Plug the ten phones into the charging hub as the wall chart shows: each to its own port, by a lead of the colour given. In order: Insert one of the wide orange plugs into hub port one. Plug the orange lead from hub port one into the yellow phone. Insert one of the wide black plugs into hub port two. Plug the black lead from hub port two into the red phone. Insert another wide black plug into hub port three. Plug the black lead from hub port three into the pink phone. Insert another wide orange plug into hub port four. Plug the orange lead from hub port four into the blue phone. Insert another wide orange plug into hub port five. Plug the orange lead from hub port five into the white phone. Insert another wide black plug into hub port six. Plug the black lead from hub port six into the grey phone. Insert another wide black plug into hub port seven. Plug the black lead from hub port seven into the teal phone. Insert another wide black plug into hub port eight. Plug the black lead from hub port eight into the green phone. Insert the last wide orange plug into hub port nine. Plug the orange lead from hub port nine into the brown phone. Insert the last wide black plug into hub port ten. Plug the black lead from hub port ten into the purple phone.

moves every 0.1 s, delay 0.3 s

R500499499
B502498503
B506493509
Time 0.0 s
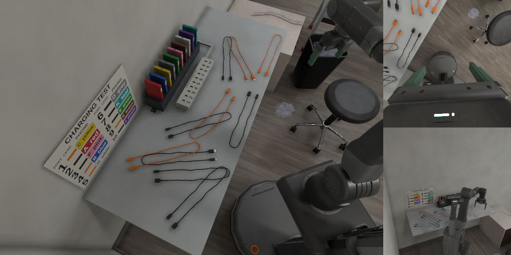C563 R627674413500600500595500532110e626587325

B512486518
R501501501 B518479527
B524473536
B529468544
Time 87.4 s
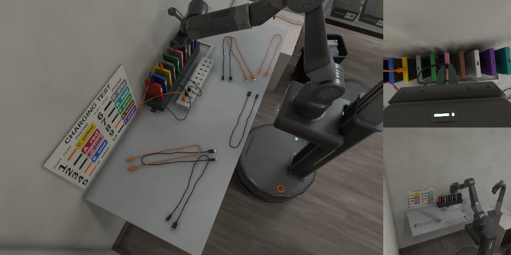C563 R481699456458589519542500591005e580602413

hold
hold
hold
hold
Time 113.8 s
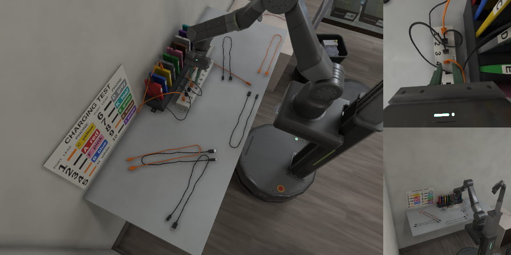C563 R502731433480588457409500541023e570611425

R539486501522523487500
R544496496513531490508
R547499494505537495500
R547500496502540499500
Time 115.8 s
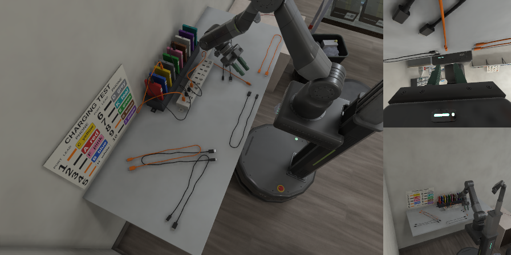C563 R568730444568551447561500579031e564623439

hold
hold
hold
R502504498500500500489
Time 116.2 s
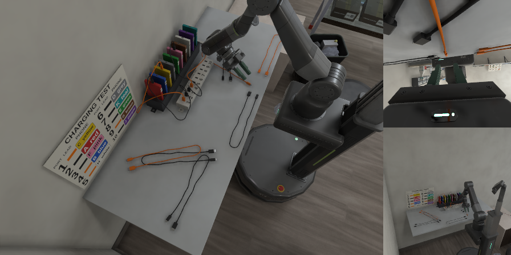C563 R570735442568550446562500578031e562625440

R503508496
R504511495
R505513495
R506513495
R506511495
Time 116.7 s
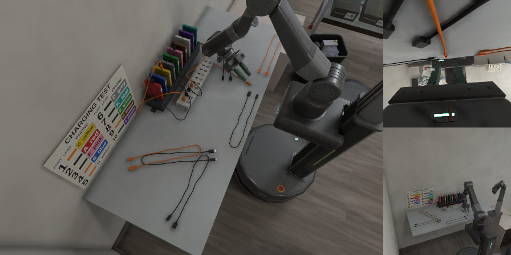C563 R571737442568550446562500578031e561626440

R504508496
R502504498
R501502499
hold
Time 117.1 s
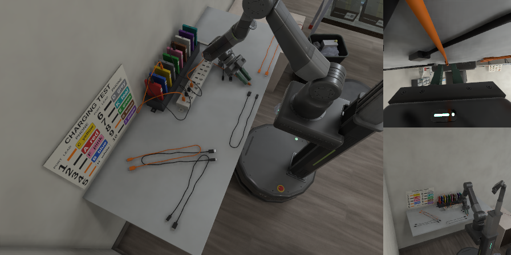C563 R573743440568550446562500578020e559630441

hold
R501499500500500500479
hold
hold
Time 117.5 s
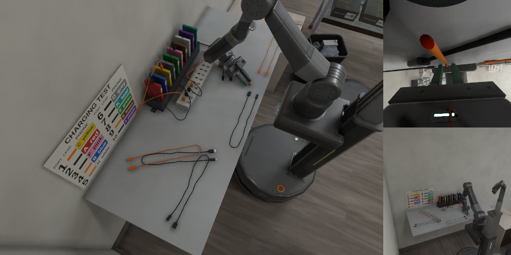C563 R573744439568550446562500578020e558630441

hold
hold
hold
R500493500
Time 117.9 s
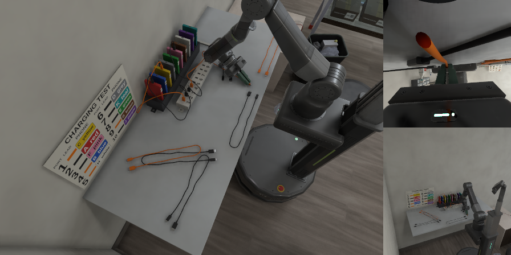C563 R573744439568550446562500578006e558630441

R498485501501500501500
R494473501504500506500
R489463498509500512500
R480460489516500521500
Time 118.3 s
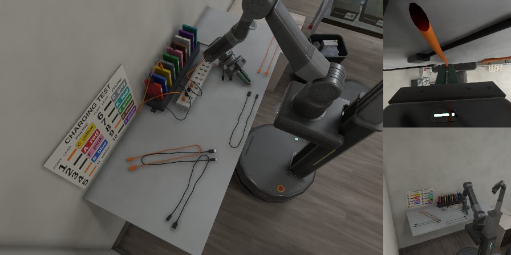C563 R573742440568550446562500578005e559630440

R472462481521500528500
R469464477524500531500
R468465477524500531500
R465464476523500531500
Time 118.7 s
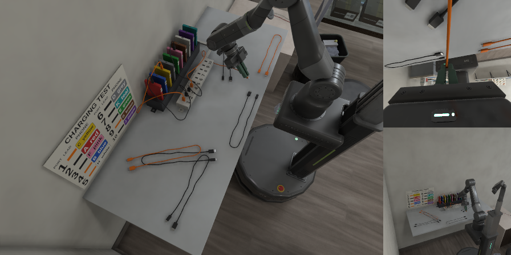C563 R565727437553574458562500579005e573611430

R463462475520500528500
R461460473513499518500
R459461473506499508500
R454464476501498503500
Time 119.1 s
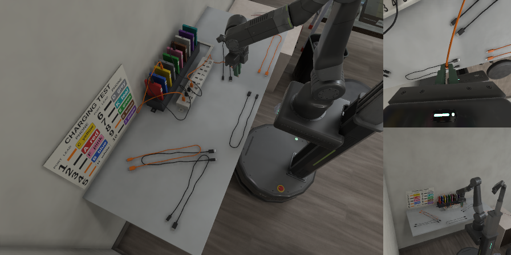C563 R550711427512599491562499579007e602591408

R451468478500496501500
R447475483500494500500
R442482487500494501500
R439490492503494506500
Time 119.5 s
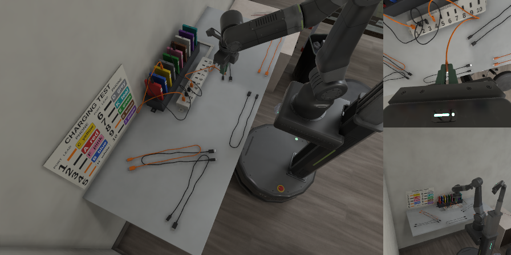C563 R531694416500600501560500580005e610588401

R438495496507493512500
R438498498509493518500
R439500500510493521500
R447507503511494522500
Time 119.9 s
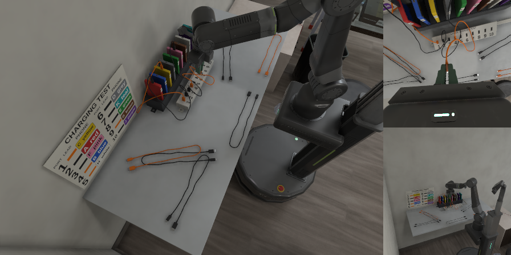C563 R504687411495600504552499585005e595593399

R456515507510495521500
R466519509506496515500
R474519510503498509500
R479513511
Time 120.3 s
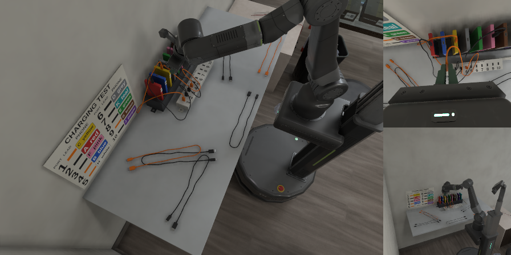C563 R479689411466592518544499590005e585598396

R483507510
R488503508
R493501505
hold
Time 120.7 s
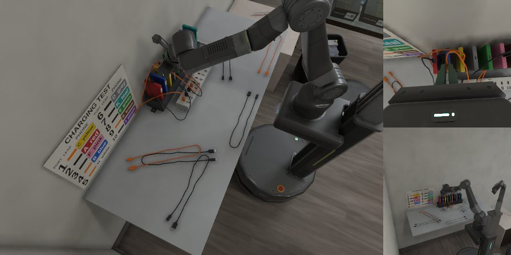C563 R467696415455587521542500591005e576604396

R501499501
R501499501
hold
hold
hold
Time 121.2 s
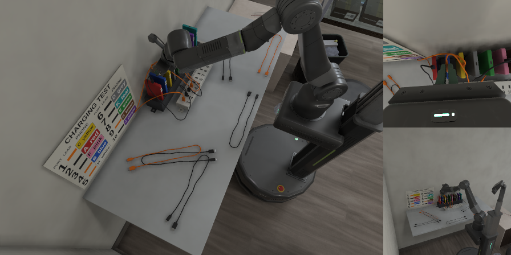C563 R464697417455587521542500591005e573606396

hold
R502498501
hold
hold
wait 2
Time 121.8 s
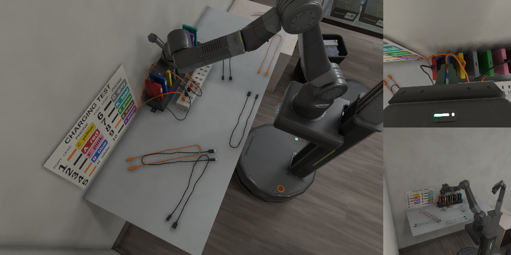C563 R464697417455587521542500591005e573606397

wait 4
R501499501502500504500
R501499502504500509500
R502499502506500513500
R501499501507500515500
R501499499506499514500
R501499500504499511500
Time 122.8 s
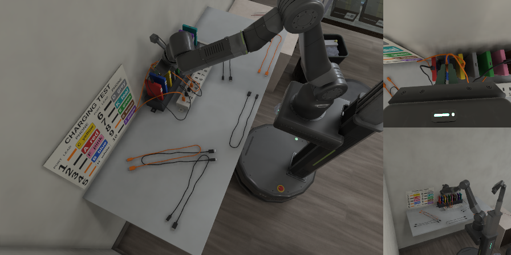C563 R464697418450583523542500591005e574605396

R501498501503500510500
R501499501503500509500
R502500500503499509500
R502499500504499509500
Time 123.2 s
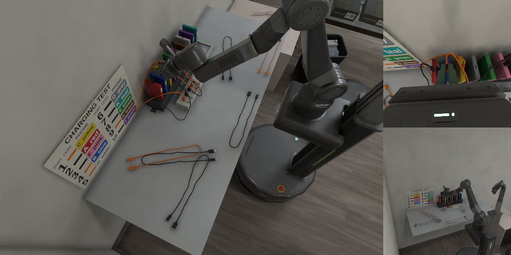C563 R464697418435570530542499591005e576604397

R501499500504500510500
R500499501505500512500
R501499501507500517500
R501499501509499521500
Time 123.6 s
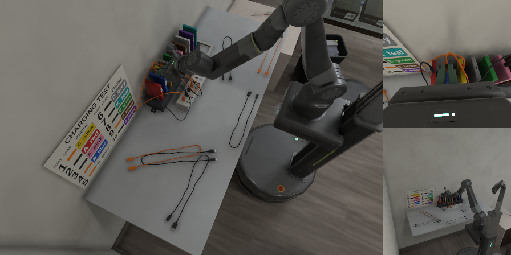C563 R464697418426559534541499591005e576604401

R500499500510499524500
R500498499510499524500
R501499498507499518500
R502499499505499511500
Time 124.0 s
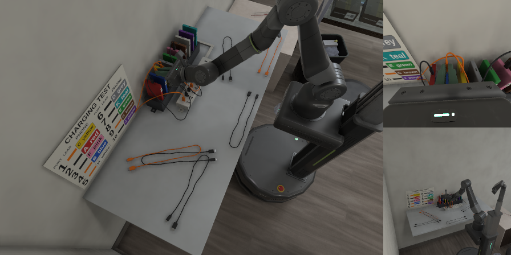C563 R464697418415535539542499591005e572607405

hold
R501498501501500502500
hold
hold
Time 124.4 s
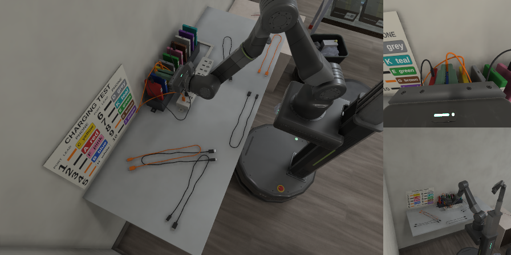C563 R464697417409507540541500591005e563614406

hold
R501500500
R502501500
R502502501
R501503501
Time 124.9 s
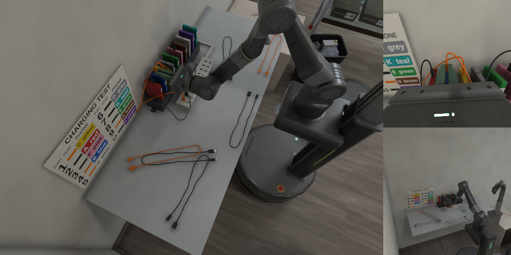C563 R464697418409505540541500591005e562615406

R501503500
R501503500
R502504500
R502505501
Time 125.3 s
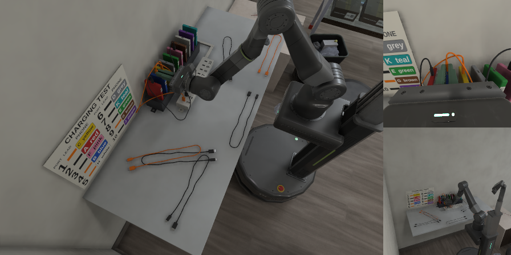C563 R464698418409505541541500591005e562616406

R501506500
R501508500
R501508500
R501508501
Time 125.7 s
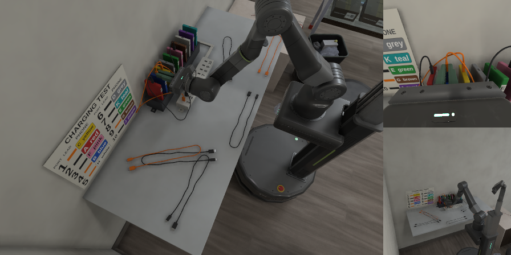C563 R464700418409504541541500591005e560617406

R501506501
R501504501
R501502500
R501501500
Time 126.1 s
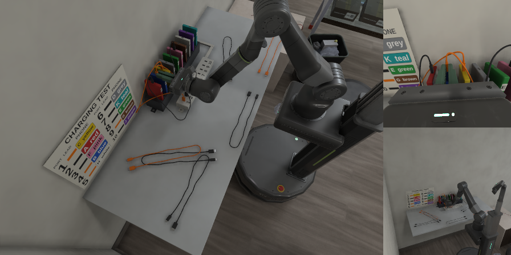C563 R464700418409503541541500591005e559618406

hold
hold
hold
R501504501
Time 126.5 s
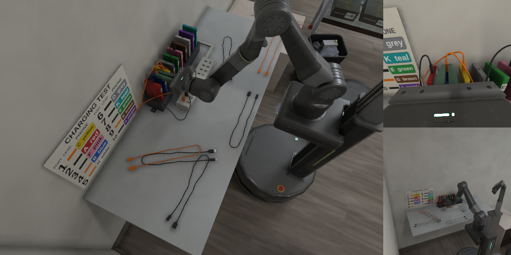C563 R464700418409504541541500591005e560617406

R501506501
R501509500
R501511500
hold
hold
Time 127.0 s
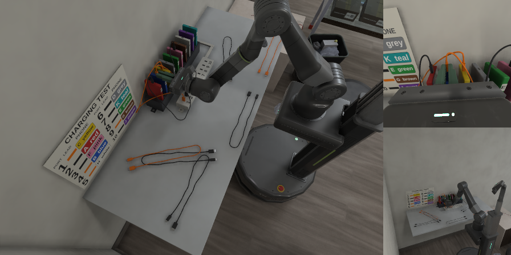C563 R464700418409503541541500591005e560618406

R501506501
R501503501
R501501501
R501499500
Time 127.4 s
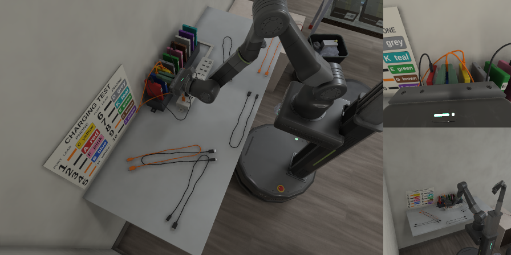C563 R464701418409503541541500591005e559619406

R501498500
hold
hold
hold
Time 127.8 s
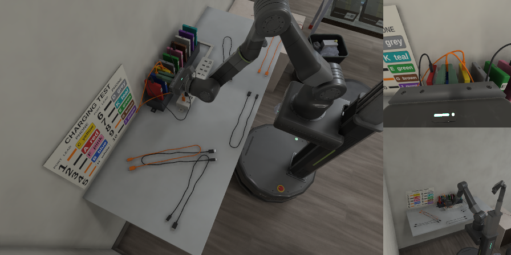C563 R464701418409505541541500591005e560618406

hold
hold
R501497500
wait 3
R502499501500500500512
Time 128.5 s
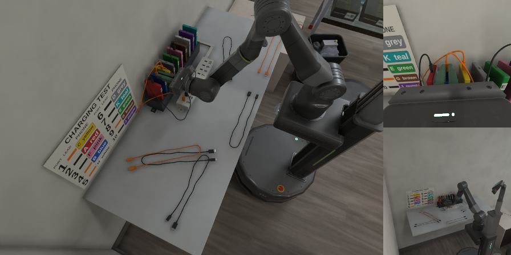C563 R464701418409506541541499591005e560617406

hold
hold
R501498500
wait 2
R503499500
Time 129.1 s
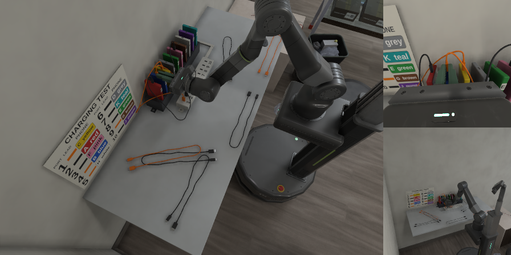C563 R464701418409506541541499591010e560617406

R507496498499501500500
R514491494
R522485490
R528479488499500498500
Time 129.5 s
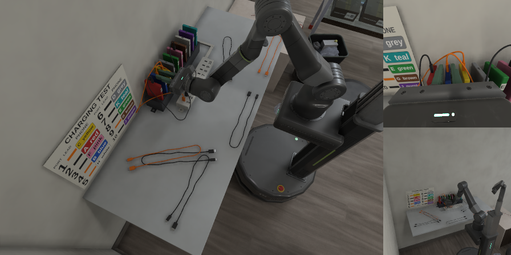C563 R464700417409506541541500591017e561617406

R530472488496500492500
R530467486494500486514
R529466482493500482500
R524472476492500481500
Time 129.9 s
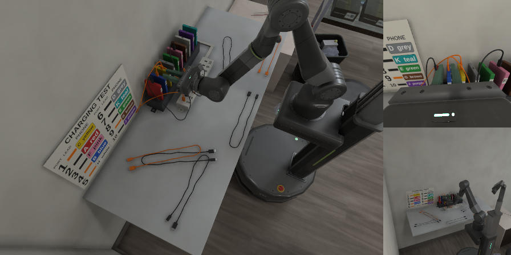C563 R474693413409510541541500591017e568610403

R515483469492500483500
R508492466493500485500
R505498468494500486500
R504499469494500487500
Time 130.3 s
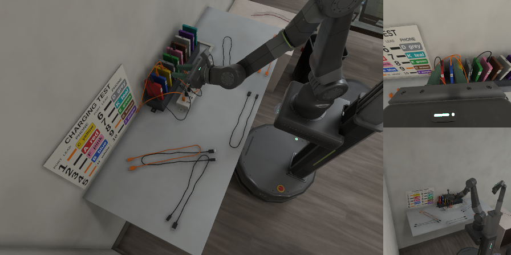C563 R485680403415537538541500591031e594594398

R503500469494501486500
R503502467494501484500
R504506465493500483500
R505511462492499481500
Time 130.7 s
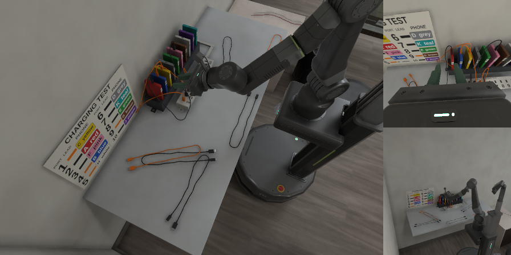C563 R486679388425557533541501591031e600592391

R505517460491497478500
R505522460491491476500
R504522466493481478500
R504521473496473481500
